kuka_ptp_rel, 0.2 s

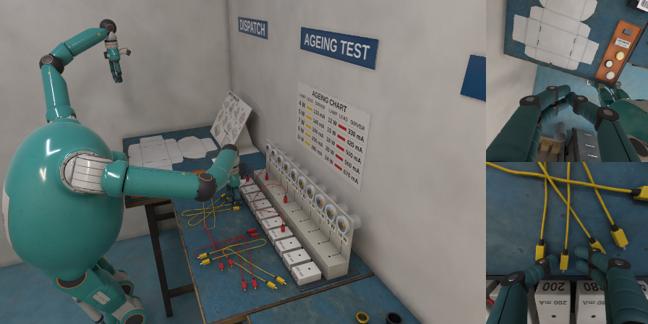R joints 77 37 -58 72 68 -88 -32, 572 -138 17, 5 -1 -100, 19 98 0, 25, tips 0 -22 145, 12 19 146, -12 20 146. L joints 22 131 7 75 -52 112 -91, 329 511 467, 0 0 -100, 0 -100 0, 0, tips 0 6 145, 12 -3 146, -12 -3 146. Torso joints 460. Base. Camera -40 -1202 824, 47 76 -45, 84 -54 -3

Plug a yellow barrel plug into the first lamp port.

R: PTP_REL {A1 0.01, A2 0.06, A3 0.02, A4 0.14, A5 -0.01, A6 -0.04, A7 0.08}
R: GRIP(15.3)
R: SET_thumb({thumb_x 0.0, thumb_y 7.0, thumb_z -2.0})
R: SET_index({index_x 0.0, index_y -5.2, index_z -1.7})
R: SET_middle({middle_x 0.0, middle_y -4.5, middle_z -2.1})
L: PTP_REL {A1 0.22, A2 -0.05, A3 -0.07, A4 0.06, A5 -0.06, A6 0.07, A7 0.04}
L: GRIP(0.5)
